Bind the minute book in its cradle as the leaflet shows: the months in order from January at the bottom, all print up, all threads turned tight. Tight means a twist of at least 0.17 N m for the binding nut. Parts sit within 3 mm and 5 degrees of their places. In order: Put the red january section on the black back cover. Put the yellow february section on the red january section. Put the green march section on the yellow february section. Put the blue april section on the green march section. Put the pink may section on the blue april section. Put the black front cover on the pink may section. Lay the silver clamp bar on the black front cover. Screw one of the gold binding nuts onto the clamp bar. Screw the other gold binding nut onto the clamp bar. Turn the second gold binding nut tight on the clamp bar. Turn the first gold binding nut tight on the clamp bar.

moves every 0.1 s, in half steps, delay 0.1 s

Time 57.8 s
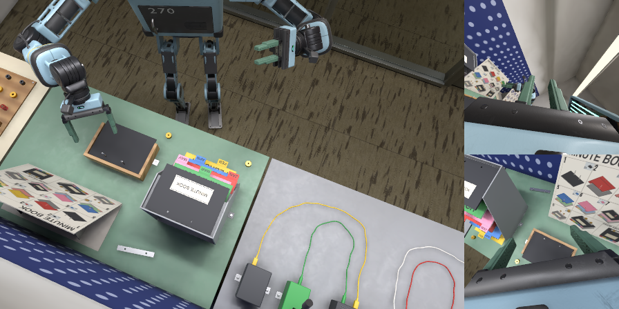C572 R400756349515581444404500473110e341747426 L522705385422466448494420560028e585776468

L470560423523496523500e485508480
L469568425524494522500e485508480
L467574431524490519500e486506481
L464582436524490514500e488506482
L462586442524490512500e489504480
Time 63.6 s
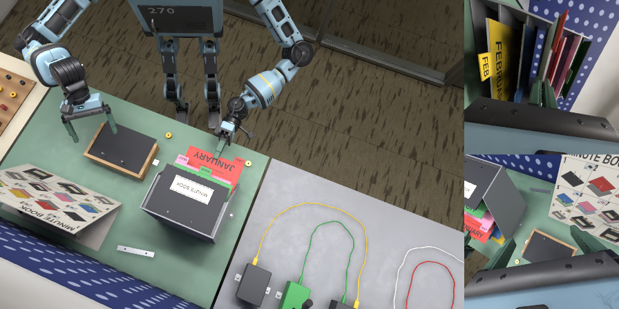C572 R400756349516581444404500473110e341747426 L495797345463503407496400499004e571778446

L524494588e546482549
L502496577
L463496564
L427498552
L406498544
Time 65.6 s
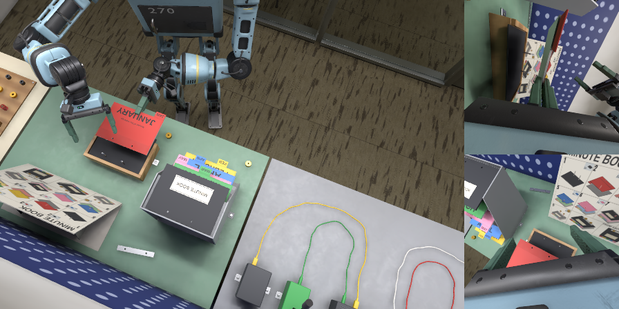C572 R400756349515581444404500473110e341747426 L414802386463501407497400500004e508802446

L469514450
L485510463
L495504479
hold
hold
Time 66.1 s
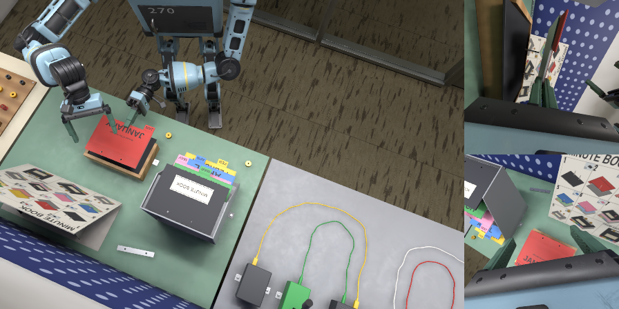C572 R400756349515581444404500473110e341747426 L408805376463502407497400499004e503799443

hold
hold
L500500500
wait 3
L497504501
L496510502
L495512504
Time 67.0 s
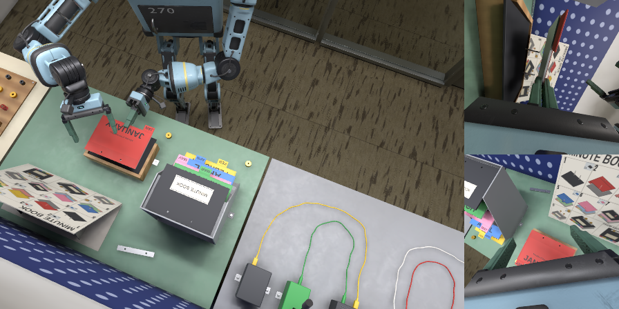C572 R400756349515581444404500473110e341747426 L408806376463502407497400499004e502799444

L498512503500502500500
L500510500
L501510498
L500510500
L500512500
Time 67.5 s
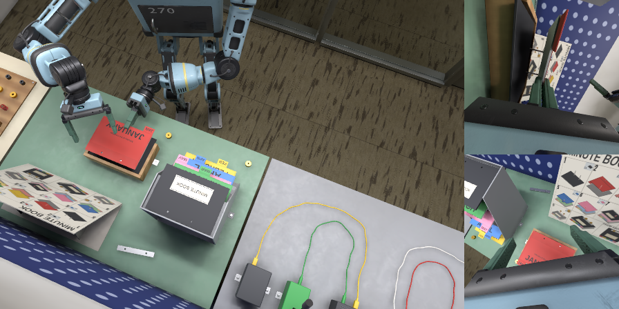C572 R400756349515581444404500473110e341747426 L407809376462502407497400499004e502799444

L500512500
L500512500
L500512500
L500510500
L500506500
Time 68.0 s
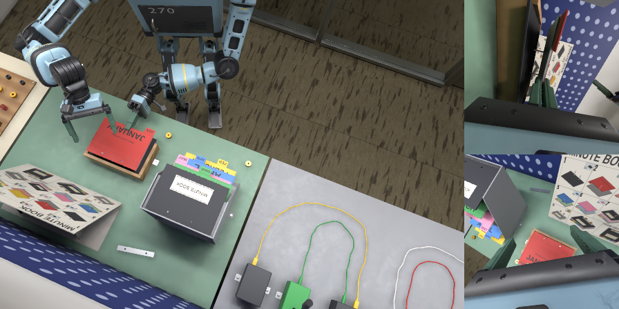C572 R400756349515581444404500473110e341747426 L407812376462502407497400499004e501800445

L500504500
L500504500
hold
hold
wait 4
L500504500503500499500
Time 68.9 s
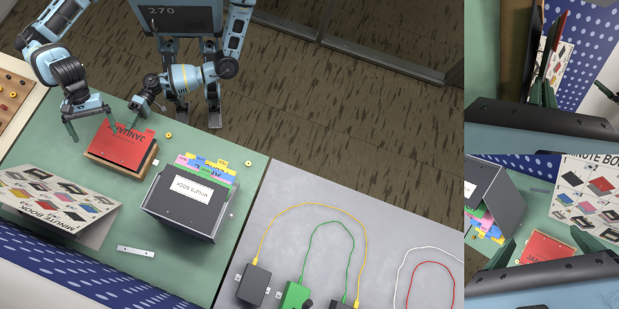C572 R400756349515581444404500473110e341747426 L407813376462502407497400499004e501800445

L498508499507500497500
L499510497508500496500
L499510497508500496510
L499506497507500497509
hold
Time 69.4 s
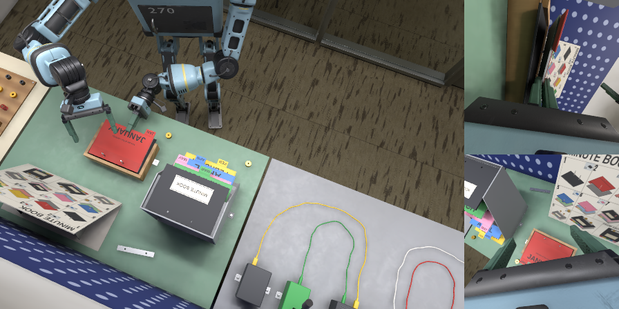C572 R400756349515581444404500473110e341747426 L407816376463510408494401492013e501800446

hold
hold
hold
L505500513
L512500528
L518500541
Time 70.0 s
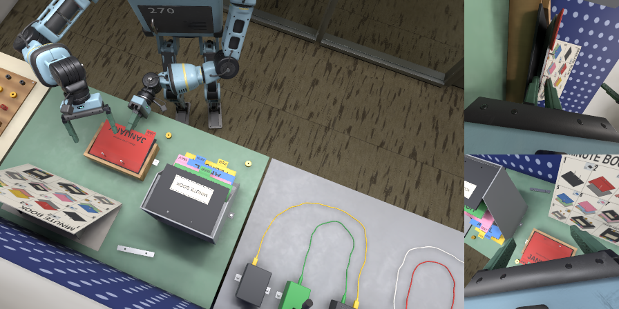C572 R400756349515581444404500473110e341747426 L408816378462510408494401492013e501800446

L524498546500500500521e531514514
L541498538e546514510
L561500525e563512507
L579500499497500501500e578506500
L593498475e588496493
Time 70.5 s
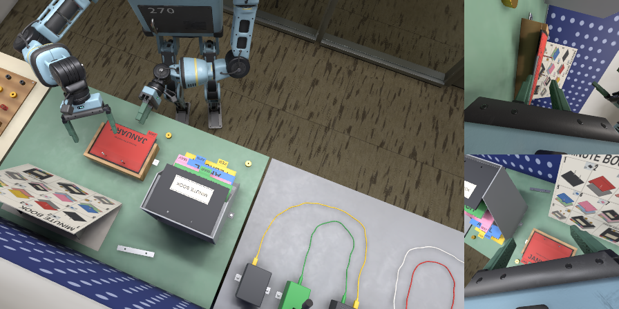C572 R400756349516581444404500473110e341747426 L419815387462510408494401492034e513804449

L601498463e592488491
L601498463497500501500e593482492
L598500463e588480495
L599500462e585476500
L598498463499498502500e581472503
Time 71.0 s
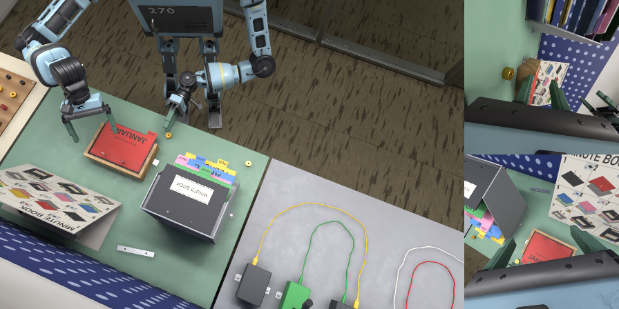C572 R400756349515581444404500473110e341747426 L446815378462509408494400493034e538801448

L601500463e580468504
L599502462e576466509
L598498461497500501500e571464510
L591498461e561466511
L585502459e550468508
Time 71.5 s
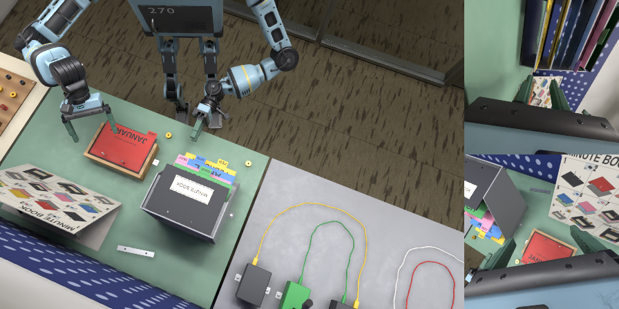C572 R400756349515581444404500473110e341747426 L474815368463507407495400494034e559792450

L578500457e541470504
L571500457e532474503
L552502463e522482500
L534498472e511488498
L517500485
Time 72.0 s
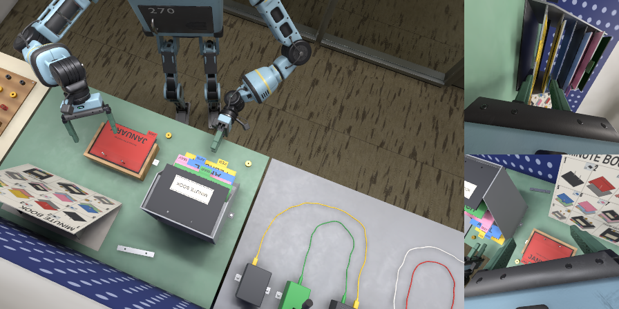C572 R400756349515581444404500473110e341747426 L492815357463507407495400494034e569784451

hold
hold
hold
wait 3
L494510488
L488520475
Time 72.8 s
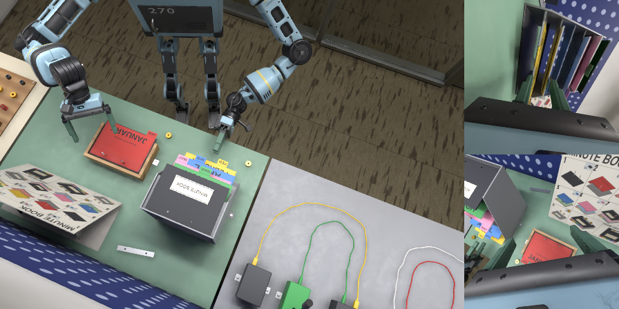C572 R400756349515581444404500473110e341747426 L493815356463507407495400494034e570784451

L483516461
L481508453
L482504456
L487502466
L494500481
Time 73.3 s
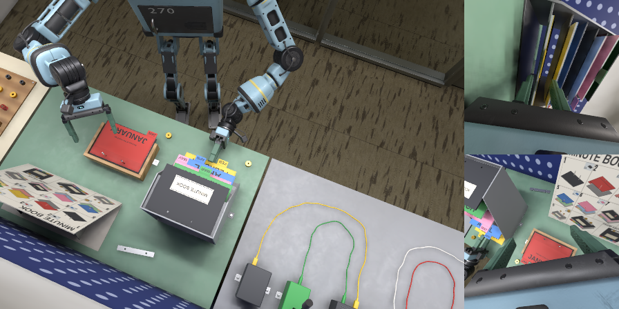C572 R400756349515581444404500473110e341747426 L489818345463507407495400494034e562787445

hold
hold
L500500500500500500466
hold
hold
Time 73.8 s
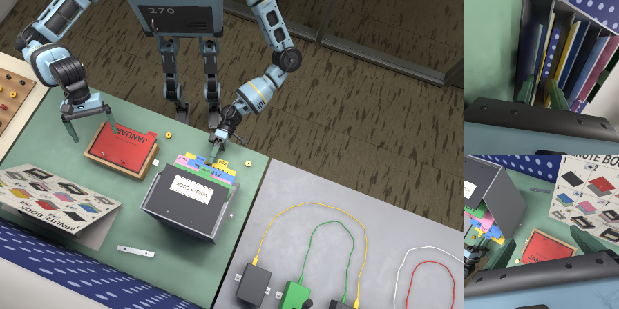C572 R400756349515581444404500473110e341747426 L488818343463507407495400494017e560787444

hold
hold
hold
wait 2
L505496511
L510492521
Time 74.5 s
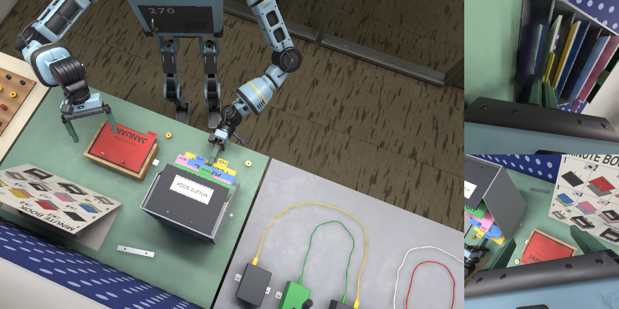C572 R400756349515581444404500473110e341747426 L488818344463507407495400494004e560787444

L514492532e526490515
L516494543e531490522
L527494563e543490537
L535496583e554488552
L538494592e555484558
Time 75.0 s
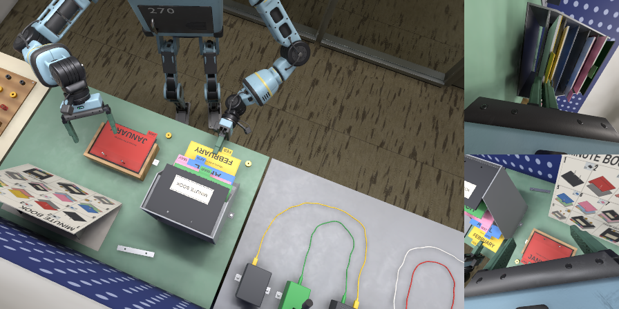C572 R400756349515581444404500473110e341747426 L495816359463508407495400494004e571784453

L536494596e552480558
L526490589e542482551
L509486579e530486540
L474478562e506502519
L439466550e483520500
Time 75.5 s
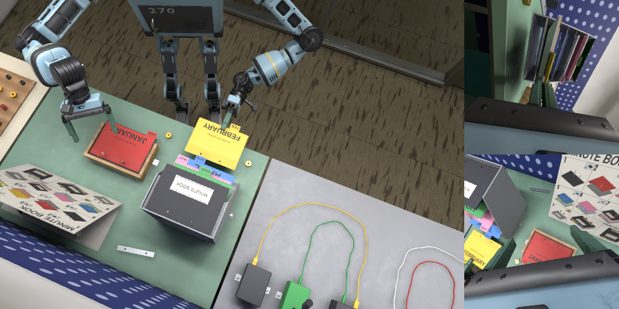C572 R400756349515581444404500473110e341747426 L499814380463508407494400494004e581780464

L417462542e465536488
L412464539e455542484
L409470539e442548482
L404476540e432554482
L402486539e423556485
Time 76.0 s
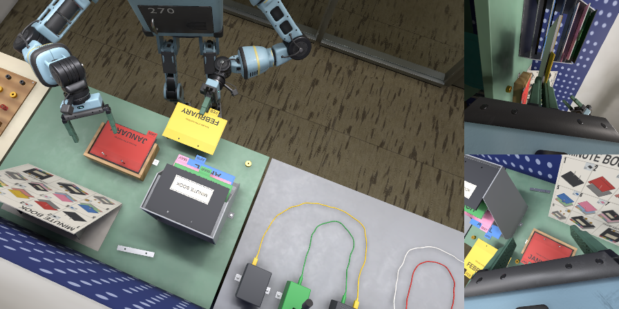C572 R400756349515581444404500473110e341747426 L476805392463507407495400494004e572789462

L401494538e414554491
L402498537e409550495
L400500535e405546497
L400498525e401538495
L398498514e398528493
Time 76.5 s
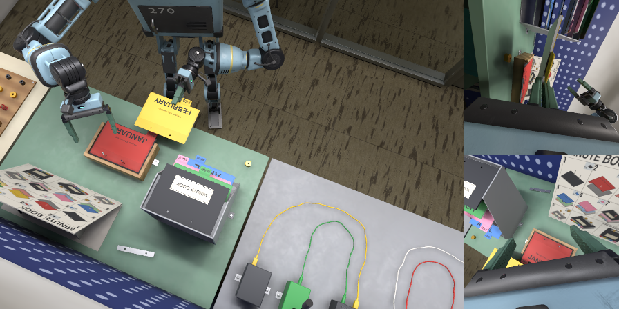C572 R400756349515581444404500473110e341747426 L449804401463507407495400495004e548803459

L399498495497500501500e397518487
L400498479496500502500e399508481
L405498466495502504500e407498477
L409498456495502504500e412490476
L427502447e426484473
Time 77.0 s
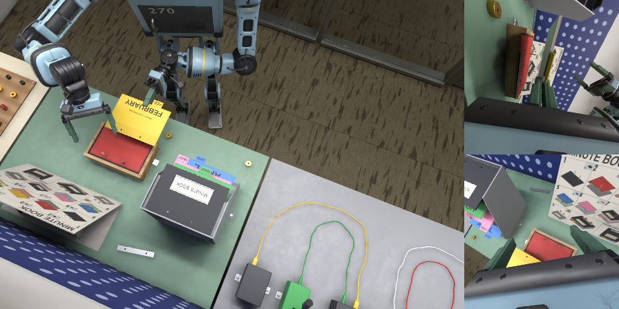C572 R400756349515581444404500473110e341747426 L422804397463503407496400498004e520807455

L445506442e443480473
L460510435e457478470
L471510433
L478510444
L486506461
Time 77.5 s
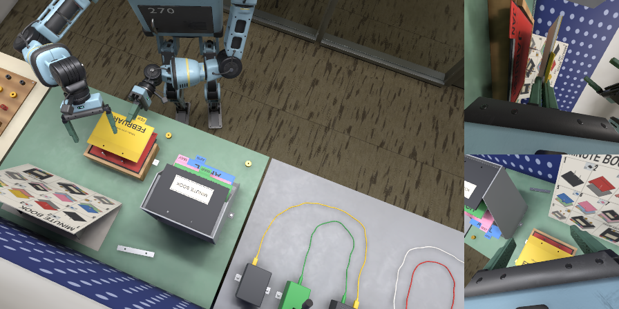C572 R400756349515581444404500473110e341747426 L408806380463502407497400499004e504802448

L495504479
L500502493
hold
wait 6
L501502498
L503506499
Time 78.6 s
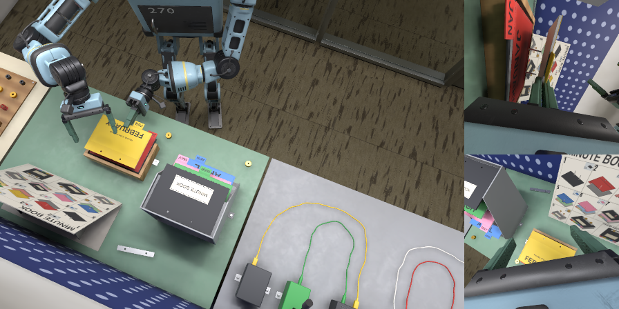C572 R400756349515581444404500473110e341747426 L407807377463503407497400499004e502800446

L502508501
L500508500
L500510500
L500512500
L500514500
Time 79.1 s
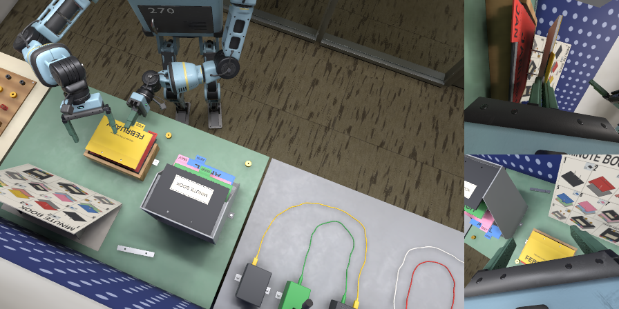C572 R400756349515581444404500473110e341747426 L407809376463502407497400499004e502800446

L500512500
L500510500
L500510500
L500508500
L500508500
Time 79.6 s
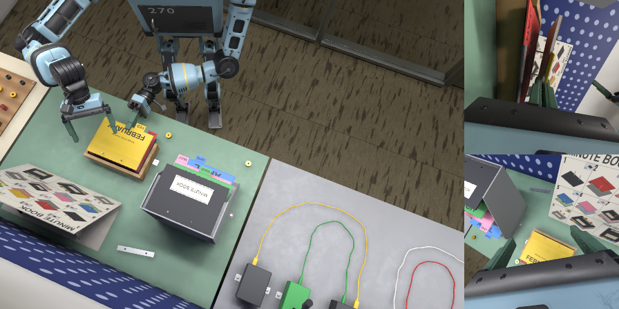C572 R400756349515581444404500473110e341747426 L408812376463502407497400499004e501801447

hold
L500504500501500498500
hold
hold
hold
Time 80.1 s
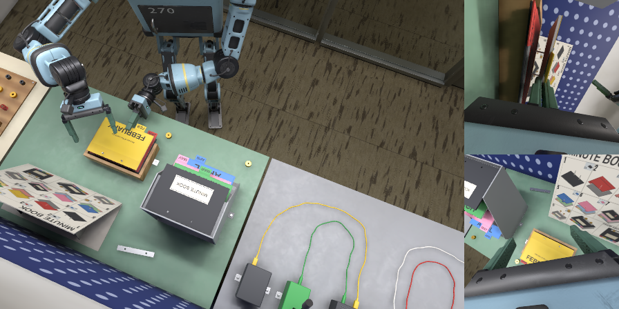C572 R400756349515581444404500473110e341747426 L408813376463501407497400500004e501801447

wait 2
L500496500
L500492500
L498490499
L498492499
hold
L500500500
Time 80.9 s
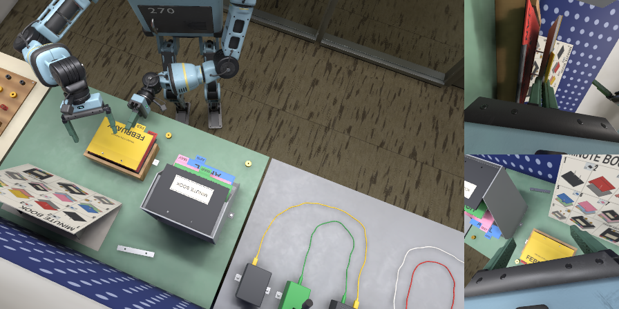C572 R400756349515581444404500473110e341747426 L407812376463502407496400499004e501801447

L500504500
L499506502
L499506502
L500506500
hold
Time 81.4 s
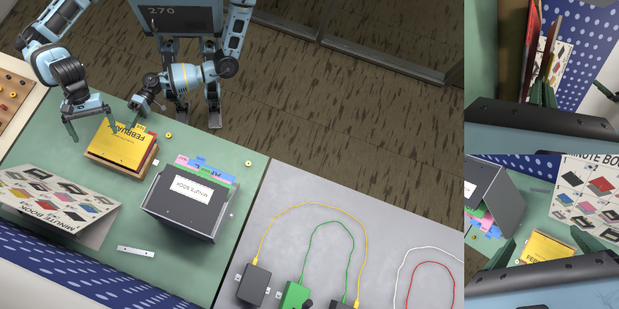C572 R400756349515581444404500473110e341747426 L407813376463502407496400499004e501801447

hold
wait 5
L498502499503500499500
L498504496507500497500
L498504496509500497500
L498504496509500497510
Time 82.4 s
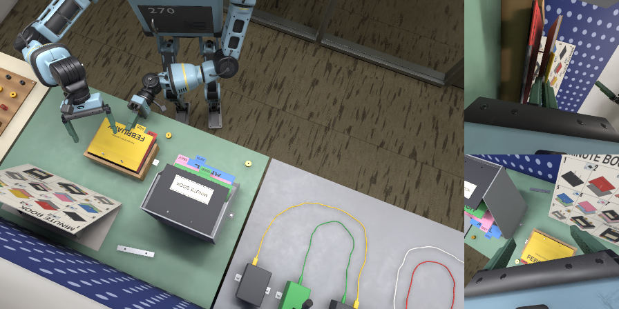C572 R400756349515581444404500473110e341747426 L407814376463505407495400496004e500801447

L497504498504500498509
hold
L500500500500500500500
hold
hold
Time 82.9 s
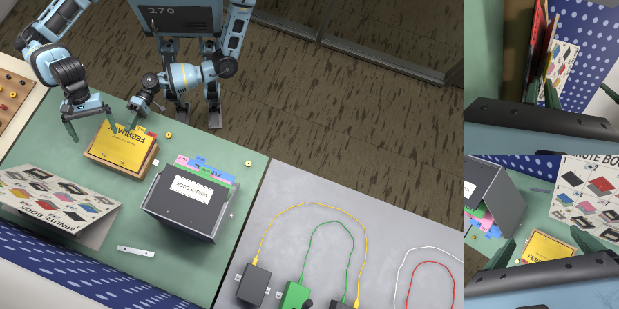C572 R400756349515581444404500473110e341747426 L407814376463509408494400492013e500801447

L506500512
L512500528e520508506
L519500543
L526496547500500500515
L541488536
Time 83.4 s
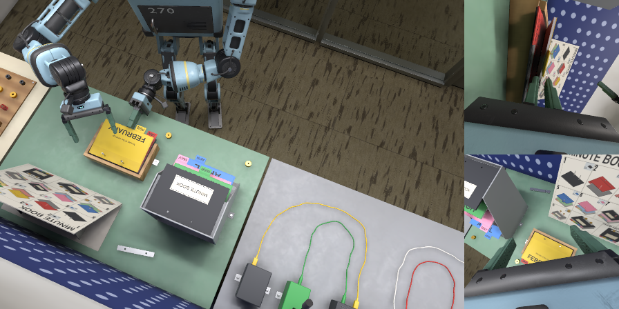C572 R400756349515581444404500473110e341747426 L410814382463510408494400492015e506804450

L558478518
L575468494497500501500
L587460473e584490480
L591456463496500502500e586482474
L591454461496500502500e587478480
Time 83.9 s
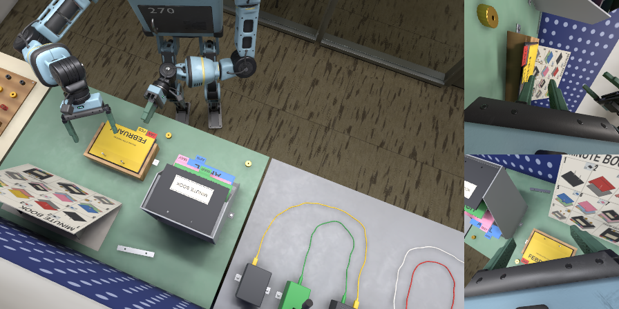C572 R400756349516581444404500473110e341747426 L426807384463509408494400493028e521804449

L591454461e585474483
L591454463497500501500e584470488
L591456463494500501500e585466490
L589458462e581462493
L592456462e580456497
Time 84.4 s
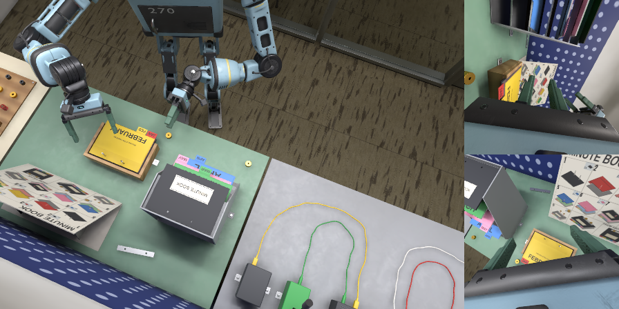C572 R400756349515581444404500473110e341747426 L451795374463506407495400496028e545797445

L591456463497500501500e579452501
L588456461496500502500e573450504
L587460456496500502500e567450505
L575464448
L562472438
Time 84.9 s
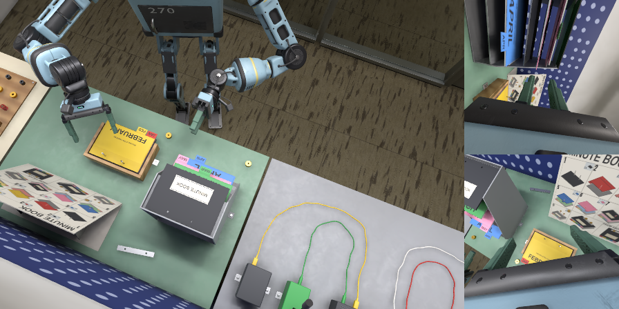C572 R400756349515581444404500473110e341747426 L476783363463503407496400498028e566783446

L546478430
L535486422
L521494417
L513498419499500502500
L508498435e479490471
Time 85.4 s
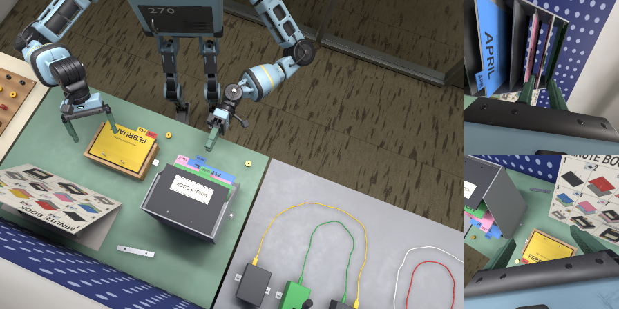C572 R400756349515581444404500473110e341747426 L488778343463503407496400499028e569776441

L505500455
L502500480
hold
hold
hold
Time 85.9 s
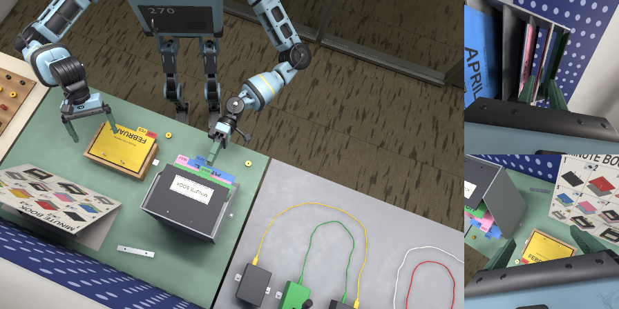C572 R400756349515581444404500473110e341747426 L490778333463502407497400499028e565774436

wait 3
L494500484
L487500469
L481500457
L480502455
L482500459
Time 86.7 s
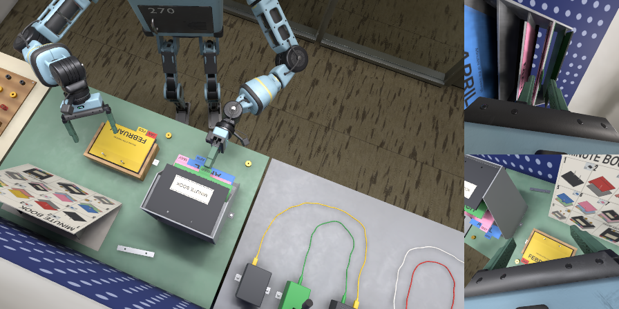C572 R400756349515581444404500473110e341747426 L487778327463502407497400499028e561774433

L487500466
L493500483
L499500494
L500500500
L500500500500500500472
